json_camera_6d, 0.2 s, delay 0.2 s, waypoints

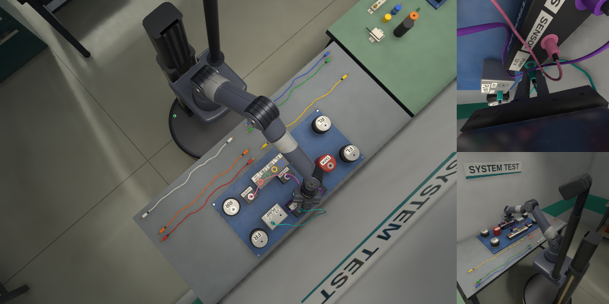R 323 249 1256, -3 68 73, 100 7 -2, 15. Base. Camera 1370, 0 -14 -99
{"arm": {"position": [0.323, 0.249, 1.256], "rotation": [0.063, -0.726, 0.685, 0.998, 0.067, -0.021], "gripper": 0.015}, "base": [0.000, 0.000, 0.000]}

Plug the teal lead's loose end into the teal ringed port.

{"arm": {"position": [0.322, 0.251, 1.271], "rotation": [0.062, -0.728, 0.683, 0.998, 0.067, -0.019], "gripper": 0.000}, "base": [0.000, 0.001, 0.000]}
